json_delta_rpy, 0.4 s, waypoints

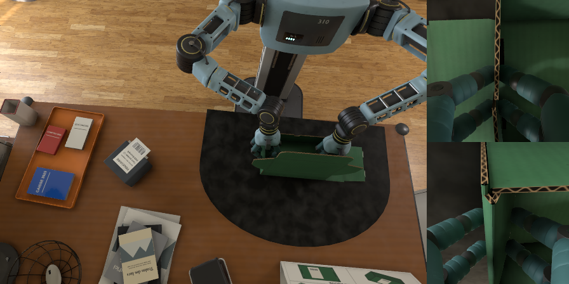R 519 -86 42, 30 10 -95, -7 99 8, 19, tips 19 -17 128, 19 18 130, -19 14 130, -19 -17 129. L 509 139 28, 27 0 -96, 0 -100 0, 0, tips 19 5 130, 19 -7 130, -19 -8 126, -19 6 127. Base. Camera 835 -219 980, -34 -6 -94, -13 99 -2

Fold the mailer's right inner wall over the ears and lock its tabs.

{"right": {"position": {"x": 0.6, "y": -0.9, "z": -0.1}, "rotation": {"roll": -0.1, "pitch": 0.0, "yaw": 0.0}, "grip": 0.02, "thumb": {"thumb_x": 0.0, "thumb_y": 9.7, "thumb_z": -3.7}, "index": {"index_x": 0.0, "index_y": -21.0, "index_z": -9.6}, "middle": {"middle_x": 0.0, "middle_y": -23.8, "middle_z": -12.5}, "ring": {"ring_x": 0.0, "ring_y": 19.7, "ring_z": -8.6}}, "left": {"position": {"x": -0.6, "y": 1.1, "z": -6.4}, "rotation": {"roll": 0.2, "pitch": 0.8, "yaw": 0.0}, "thumb": {"thumb_x": -0.7, "thumb_y": -23.2, "thumb_z": -14.2}, "index": {"index_x": 0.0, "index_y": 36.8, "index_z": -29.8}, "middle": {"middle_x": 0.0, "middle_y": 14.3, "middle_z": -7.6}, "ring": {"ring_x": 0.0, "ring_y": -14.1, "ring_z": -7.7}}, "base": {"forward": 0.0, "left": 0.1, "turn_left": 0.0}}
